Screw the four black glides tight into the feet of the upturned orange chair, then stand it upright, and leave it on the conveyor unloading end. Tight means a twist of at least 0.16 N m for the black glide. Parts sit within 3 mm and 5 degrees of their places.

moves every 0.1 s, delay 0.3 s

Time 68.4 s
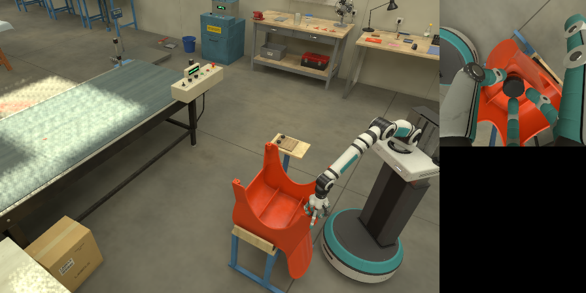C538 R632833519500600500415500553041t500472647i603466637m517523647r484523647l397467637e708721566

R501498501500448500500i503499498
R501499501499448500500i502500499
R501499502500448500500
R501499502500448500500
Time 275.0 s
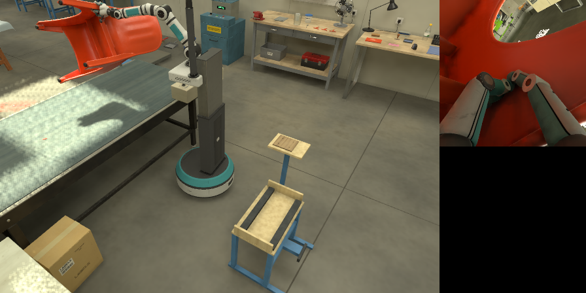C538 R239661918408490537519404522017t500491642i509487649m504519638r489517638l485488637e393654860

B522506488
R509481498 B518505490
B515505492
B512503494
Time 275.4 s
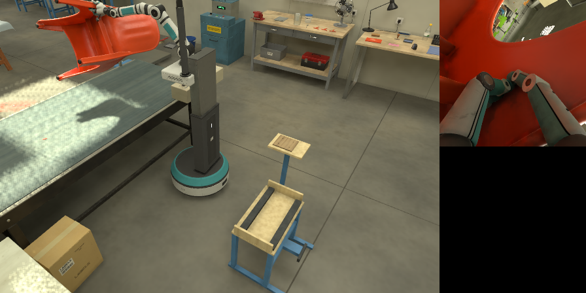C538 R230660930409491541519404521017t500491643i509486649m504520638r489517638l485488637e383653866

R504467500 B508502495
R506464499 B504501498
hold
hold
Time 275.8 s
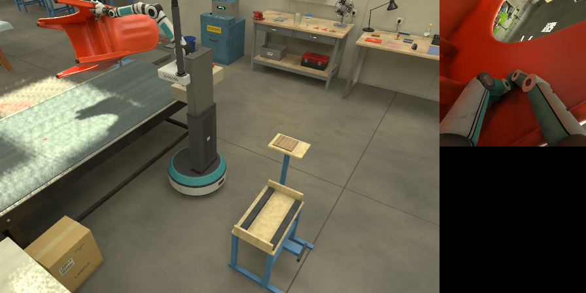C538 R226663937410491543520404521017t500491643i509486649m504519638r489517638l485488637e378654869

R505484499
hold
hold
R504467500505500502500
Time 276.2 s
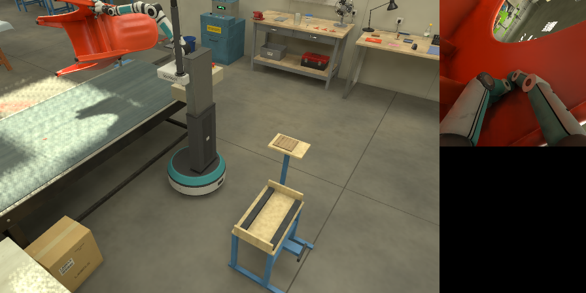C538 R226660937410490543521404520017t500491643i509486649m504520638r489517638l485488637e378654869

hold
hold
R507474500506500503500
hold
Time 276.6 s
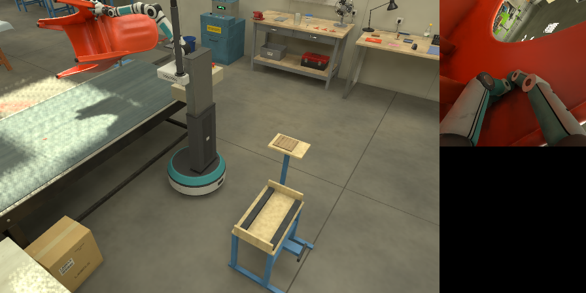C538 R225661938410492543519404521017t500491643i509486649m504520638r489517638l485487637e378654869

R504492502501500499500
R509493506501500499500
R515491513503501499500
R520483519
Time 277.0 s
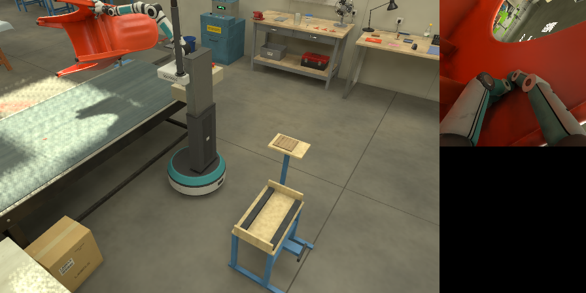C538 R226661938410491543520404520017t500491643i509486649m504520638r489517638l485488637e377654869

R524482523505501499500
R527487529506502498500
R527492533507502498500
R527494534507502497500
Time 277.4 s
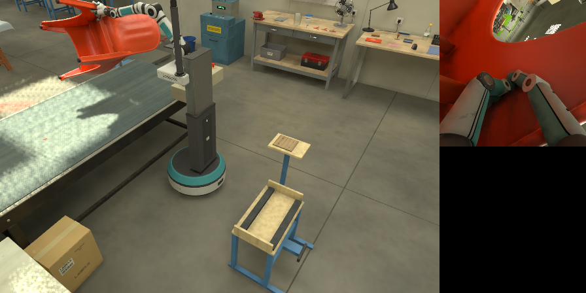C538 R230667944410495544517404523017t500491643i509487649m503520638r489517639l486488636e380653871

R528493533507502496500
R528491531507501497500
R528491530506501497500
R527492530505501496500
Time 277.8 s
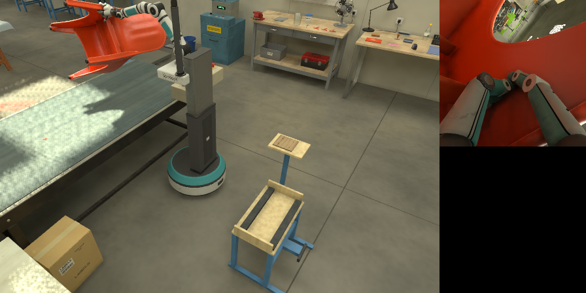C538 R240674959412497547514403520017t500491642i509487649m504520638r489517639l486488636e383653876

R527493530505501496500
R527494530505501495500
R526495530506501493500
R526494531507502493500
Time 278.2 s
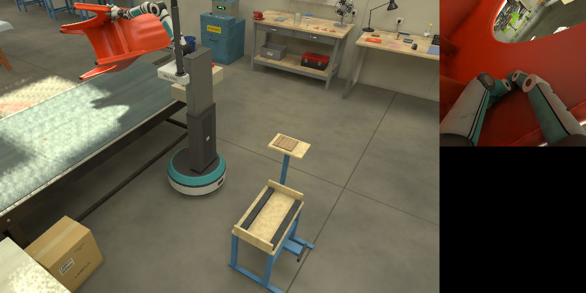C538 R251680973412499548511402517017t500491642i510487649m504520638r489517639l486488636e385653881

R526494530507502493500
R526495530507501492500
R525495529508501492500
R525495528508501490500
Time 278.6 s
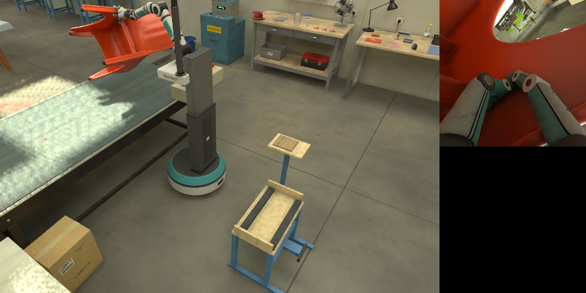C538 R262688988414502551507402516017t500491642i510487649m503520638r489517639l486488636e387656887

R524495527507501490500
R524495527507501491500
R524496527506501490500
R524496527507501490500
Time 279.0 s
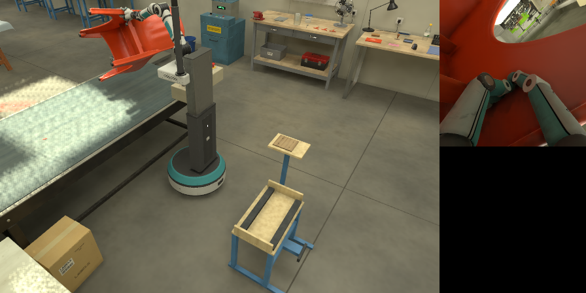C538 R271694999415505553503401514017t500492642i510488649m503521638r489517639l486489636e389658893

R524496527507501490500
R524497526507501489500
R524496526508500489500
R524503526505500492500
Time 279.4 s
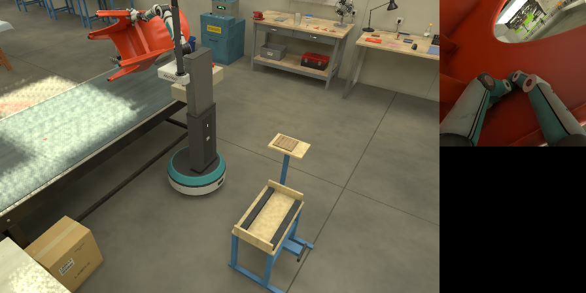C538 R283702999417507555500401512017t500492642i510488649m503521638r489517639l486489636e391665903

R523503526504501491500
R522501526505501490500
R521493524507501489500
R520491518507501488500
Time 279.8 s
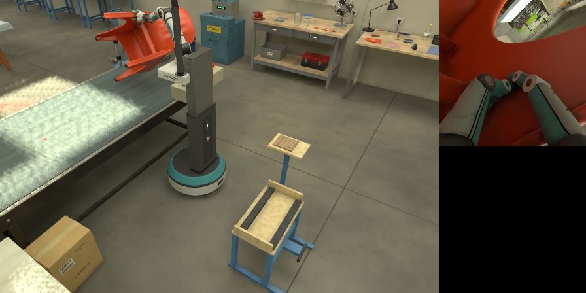C538 R293710999418509557498401513017t500492642i510488649m503521638r489518639l486489636e393674912

R517488514507500488500
R514485510506500489500
R509482505506501490500
R503480497
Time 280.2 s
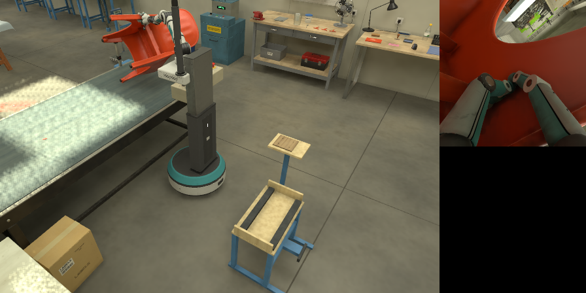C538 R301718999419510558496401511018t500493642i510489648m502522637r489518639l486490636e395683919

hold
hold
hold
R503476494504500492500
